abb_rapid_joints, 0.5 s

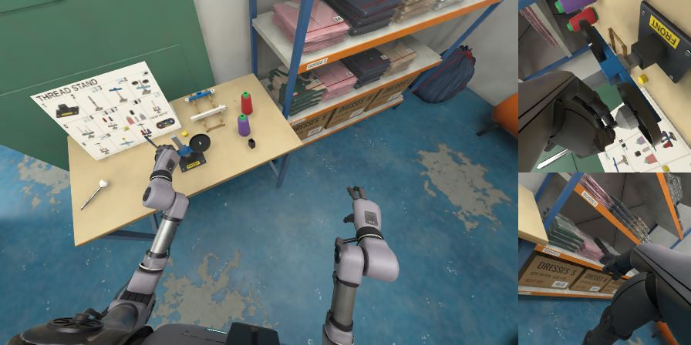R joints -22 1 137 -5 -53 4, 407 -290 119, 42 -6 -90, 90 -5 43, 96, tips 15 -12 123, 26 105 124, 5 106 125, -11 40 66, -27 38 59. L joints -12 18 111 -34 -35 -32, 494 448 146, 51 83 -23, -85 53 6, 3, tips 16 -41 122, 22 -60 125, 5 -59 125, -12 -43 56, -28 -40 51. Torso joints 369. Base. Head 9 67. Camera 218 9 739, 39 6 -92, 16 -99 0
T_ROB_R: MoveAbsJ [-22.0,1.2,137.0,-5.3,-53.2,4.3], vmax, fine, tool0;
T_ROB_R: g_MoveTo 96.0;
T_ROB_R: Set_thumb [14.7,-11.9,122.8];
T_ROB_R: Set_index [25.9,105.4,124.4];
T_ROB_R: Set_middle [5.0,106.1,125.3];
T_ROB_R: Set_ring [-11.3,40.1,65.8];
T_ROB_R: Set_little [-27.0,37.5,59.2];
T_ROB_L: MoveAbsJ [-11.5,18.3,111.3,-33.8,-34.6,-31.7], vmax, fine, tool0;
T_ROB_L: g_MoveTo 3.2;
T_ROB_L: Set_thumb [15.7,-41.2,122.4];
T_ROB_L: Set_index [21.6,-60.2,125.0];
T_ROB_L: Set_middle [5.0,-58.7,124.6];
T_ROB_L: Set_ring [-11.8,-42.7,55.6];
T_ROB_L: Set_little [-27.7,-40.0,50.7];
Set_torso [369.3];
Set_base [0.0,0.0,0.0];
Set_head [9.2,66.6];

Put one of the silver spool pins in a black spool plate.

T_ROB_R: MoveAbsJ [-22.0,1.3,137.0,-5.3,-53.2,4.4], vmax, fine, tool0;
T_ROB_R: Set_thumb [14.8,-12.2,123.6];
T_ROB_R: Set_index [25.5,105.6,124.7];
T_ROB_R: Set_middle [5.0,106.2,125.3];
T_ROB_R: Set_ring [-11.5,40.1,65.3];
T_ROB_R: Set_little [-27.1,37.5,59.1];
T_ROB_L: MoveAbsJ [-11.8,18.0,109.9,-35.4,-33.2,-30.1], vmax, fine, tool0;
T_ROB_L: g_MoveTo 0.0;
T_ROB_L: Set_thumb [16.2,-46.6,120.4];
T_ROB_L: Set_index [21.6,-56.1,123.5];
T_ROB_L: Set_middle [5.0,-55.1,123.1];
T_ROB_L: Set_ring [-11.6,-42.0,56.3];
T_ROB_L: Set_little [-27.4,-39.5,51.1];
